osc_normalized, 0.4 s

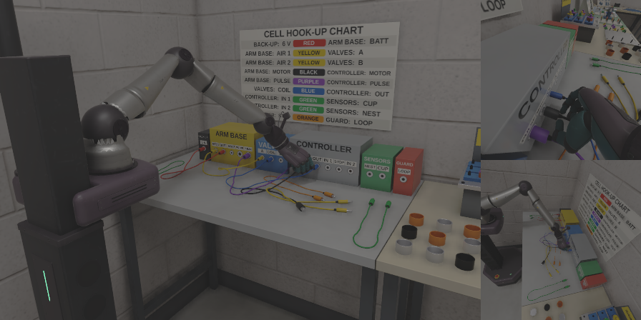R 699 -245 44, 48 12 -87, -1 -99 -14, 5, tips 18 33 106, 18 61 108, 7 44 74, -10 41 66, -21 39 60. Base. Camera -545 -827 509, 79 54 -29, 56 -83 -4

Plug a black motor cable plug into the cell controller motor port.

[0.017, 0.003, 0.002, -0.005, -0.010, -0.014, 0.97, 0.000, 0.011, -0.001, 0.000, -0.009, -0.006, 0.000, 0.000, 0.000, 0.000, 0.000, 0.000, 0.000, 0.000, 0.000, 0.000, 0.000, 0.000]
